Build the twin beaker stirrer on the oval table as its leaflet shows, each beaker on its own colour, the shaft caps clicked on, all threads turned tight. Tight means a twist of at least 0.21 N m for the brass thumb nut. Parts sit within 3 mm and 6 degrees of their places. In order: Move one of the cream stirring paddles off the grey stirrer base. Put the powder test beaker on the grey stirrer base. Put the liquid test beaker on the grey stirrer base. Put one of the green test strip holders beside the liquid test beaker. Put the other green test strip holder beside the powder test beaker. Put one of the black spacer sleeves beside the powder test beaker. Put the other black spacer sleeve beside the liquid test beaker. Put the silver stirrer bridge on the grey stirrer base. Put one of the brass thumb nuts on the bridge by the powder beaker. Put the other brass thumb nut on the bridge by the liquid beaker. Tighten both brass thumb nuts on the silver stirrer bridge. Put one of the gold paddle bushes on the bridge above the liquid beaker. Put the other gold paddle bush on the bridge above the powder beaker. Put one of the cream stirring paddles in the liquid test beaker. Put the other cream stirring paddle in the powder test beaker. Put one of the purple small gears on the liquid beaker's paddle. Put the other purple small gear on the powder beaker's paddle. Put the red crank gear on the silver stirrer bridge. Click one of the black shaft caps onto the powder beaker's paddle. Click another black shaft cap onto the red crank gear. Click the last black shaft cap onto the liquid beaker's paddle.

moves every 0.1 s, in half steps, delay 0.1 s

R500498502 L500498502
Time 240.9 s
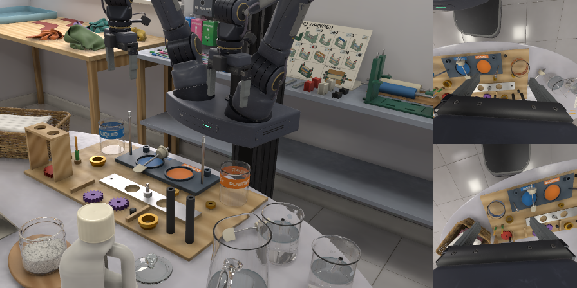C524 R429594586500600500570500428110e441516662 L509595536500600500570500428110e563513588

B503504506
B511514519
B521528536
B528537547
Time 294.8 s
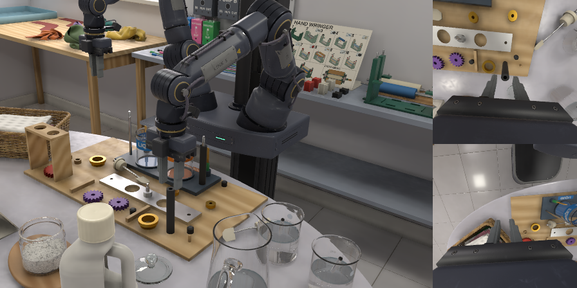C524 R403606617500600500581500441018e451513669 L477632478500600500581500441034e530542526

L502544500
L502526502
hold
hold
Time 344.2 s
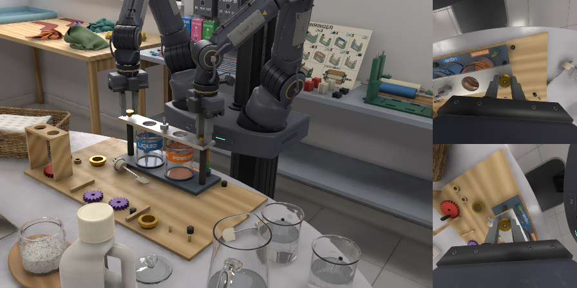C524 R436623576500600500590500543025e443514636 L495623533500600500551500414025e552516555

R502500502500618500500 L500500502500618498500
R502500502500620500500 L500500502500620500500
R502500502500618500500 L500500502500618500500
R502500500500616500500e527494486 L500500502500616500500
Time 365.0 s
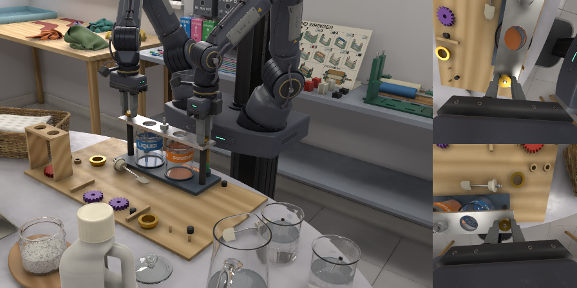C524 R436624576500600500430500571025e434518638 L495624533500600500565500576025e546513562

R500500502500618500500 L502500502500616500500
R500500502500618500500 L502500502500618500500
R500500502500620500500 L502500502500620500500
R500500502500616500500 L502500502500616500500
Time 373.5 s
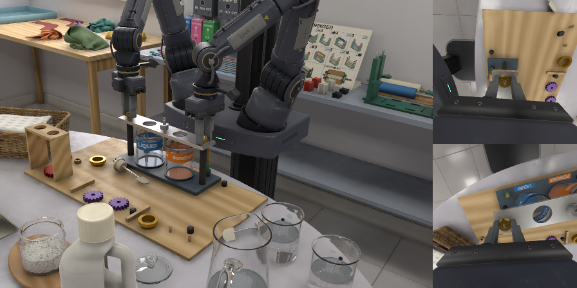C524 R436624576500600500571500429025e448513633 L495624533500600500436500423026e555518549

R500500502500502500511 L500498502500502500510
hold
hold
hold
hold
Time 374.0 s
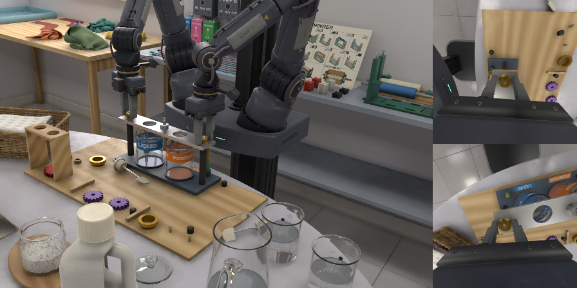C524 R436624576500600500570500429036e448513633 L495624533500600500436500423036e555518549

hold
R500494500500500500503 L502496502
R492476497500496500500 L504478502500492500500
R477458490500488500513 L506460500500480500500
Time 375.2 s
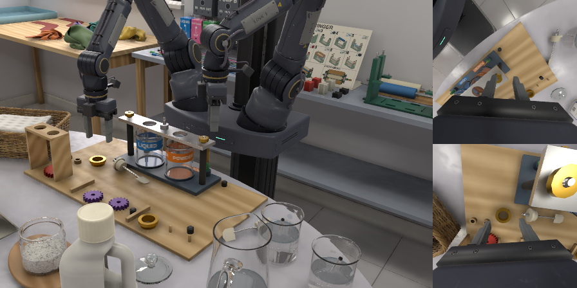C524 R413645565501600501593499462062e433527612 L501611528500600500529500404036e563514559

R494542496 L519476489500422500500
R500514500498500500503 L519476489500426500500
L515480491500436500500
R500498502500500500500 L512486493500450500500
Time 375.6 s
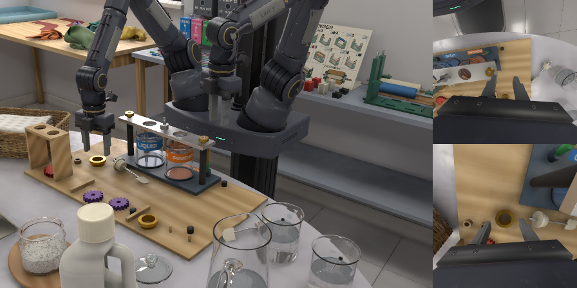C524 R412651564501600500593499463062e431531609 L505607526500600500573500431036e566514562

L508492497500472500500
L504496500
hold
hold
hold
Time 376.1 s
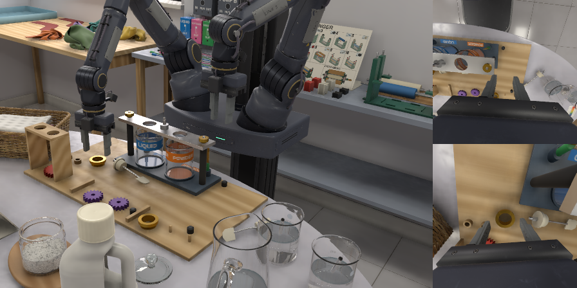C524 R412651564500600500593500464065e432531608 L506606525500600500581500441036e566514563

hold
R502514502
R502530502
R502536502
R502530500
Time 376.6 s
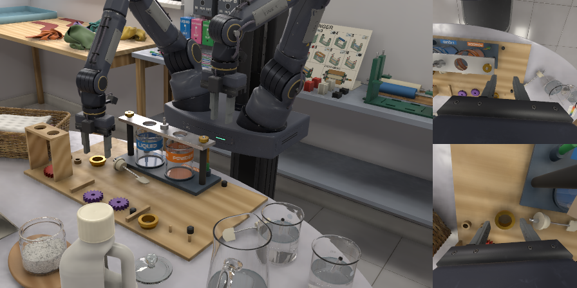C524 R413655564500600500593500464065e430533606 L506606525500600500581500441036e566514563

R502518502
hold
R500498502
R500498502500500500460
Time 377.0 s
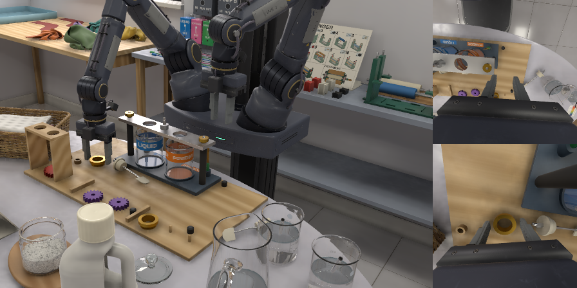C524 R413658564500600500593500464065e430535604 L506606525500600500581500441036e566514563

R500498500500500500460
R500498502500500500460
hold
R502500502500500502460
R500500500500500502490
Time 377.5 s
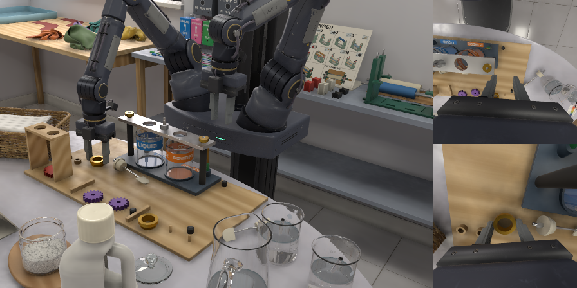C524 R413658564500600500593500464049e430534604 L506606525500600500581500441036e566514563

R500500500500500500490
R500500500498500500490
R500500500498500500500
hold
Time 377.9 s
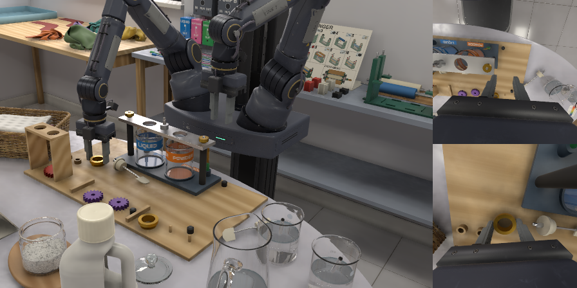C524 R413658564500600500593500464049e430534604 L506606525500600500581500441036e566514563

hold
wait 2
R506470502
R514438501500502500500
R524406500500504500500e543446541
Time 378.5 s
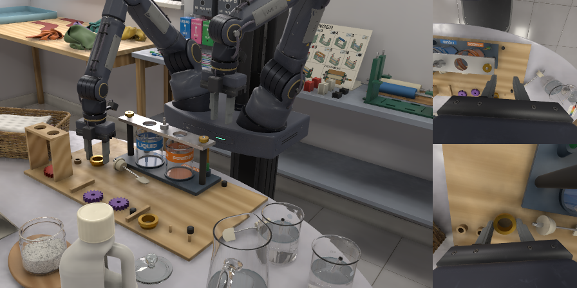C524 R413655564500600500593500464049e432531608 L506606525500600500581500441036e566514563

R532390498500506500500e550444549
R540378497500508500500e550444561
R546382499502510500500e544452561
R562398498502512500500
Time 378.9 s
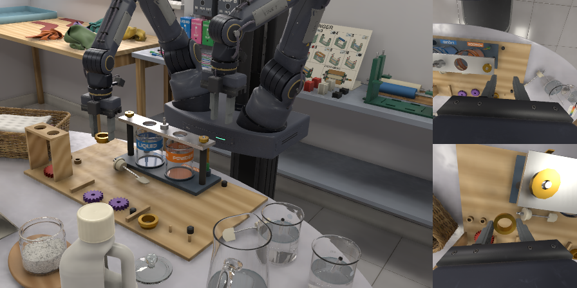C524 R420632564500600499591500459049e442519620 L506606525500600500581500441036e566514563

R582416494500514500500
R606452493500518500500
R614484492500522500500
R602502493500520498500
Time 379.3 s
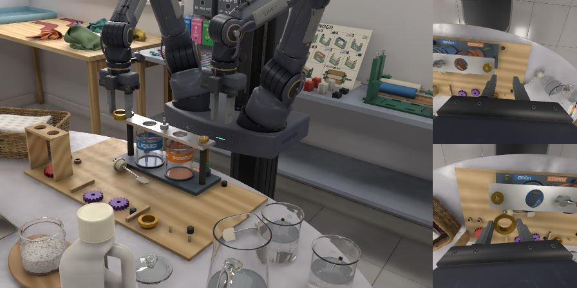C524 R438618562499600500586500449049e451514626 L506606525500600500581500441036e566514562

R578504494500516498500
R542502497
R516500501
hold
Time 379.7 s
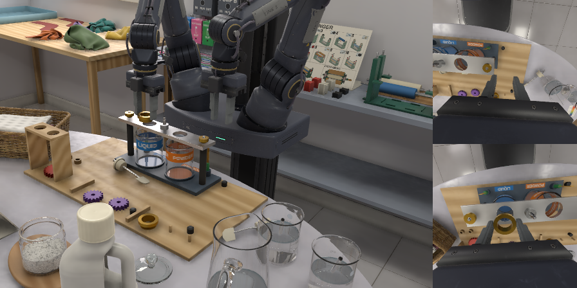C524 R452619561500600500581500441049e455514624 L506606525500600500581500441036e566514562

hold
R507506512491500491500
R511514519487500483500
R509514517489500487500
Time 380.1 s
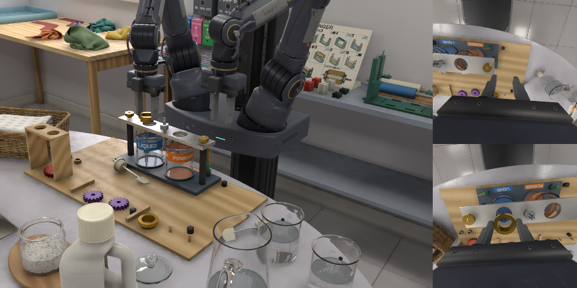C524 R453620562504600497581494441049e453513627 L506606525500600500581500441036e566514562

R505510508496500494500
R500506502
R498504502
R498502504502500502500
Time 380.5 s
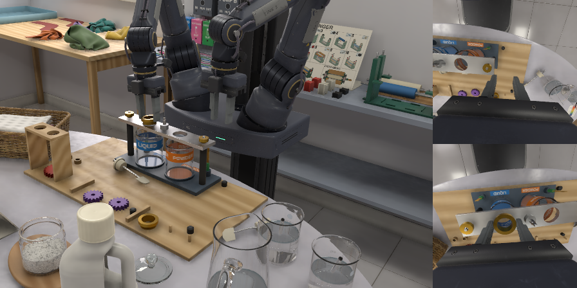C524 R453622564509599493580489441049e452513628 L506606525500600500581500441036e566514563

R498504504502500504500
R500504502505500508500
R500506502507500510500
R502508502507500510500
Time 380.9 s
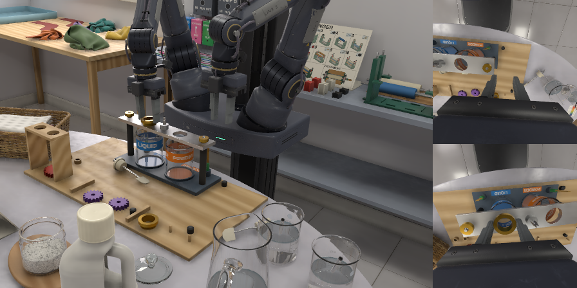C524 R453623564505600496581494441049e454514625 L506606525500600500581500441036e566514562

R502510500507500508500
R500506500
R500502502500500502500
hold
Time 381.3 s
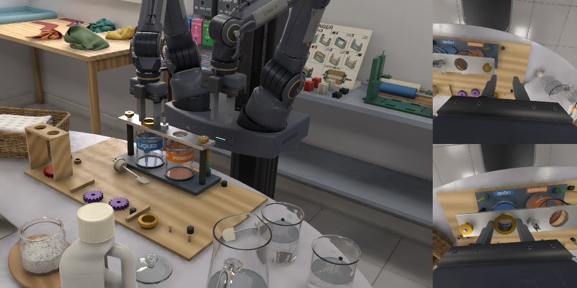C524 R453625564500600500581500441049e455514623 L506606525500600500581500441036e566514562

hold
R500502502500500500510
R500502502500500500509
hold
hold
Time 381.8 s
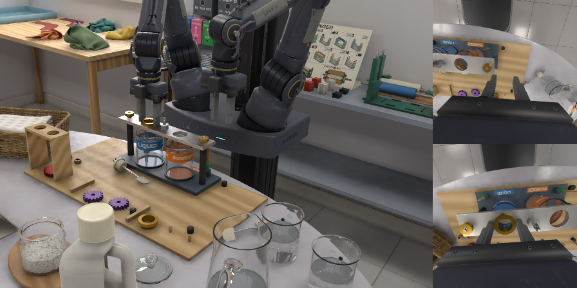C524 R453625564500600500581500441049e456514623 L506606525500600500581500441036e566514562

R500502504
hold
R498498504 L498502500498500500503
R491478511 L485516487496504500500
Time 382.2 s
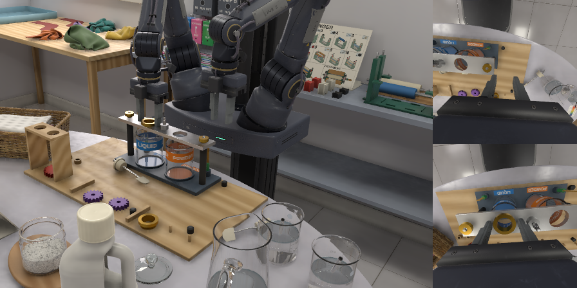C524 R453625564500600500581500441058e455514623 L506606525500600500581500441036e566514562

R477456522 L468532470496510502508
R449442540 L449550454494518506500
R420444564 L438562442493522509504
R398452581 L429570437491524509500
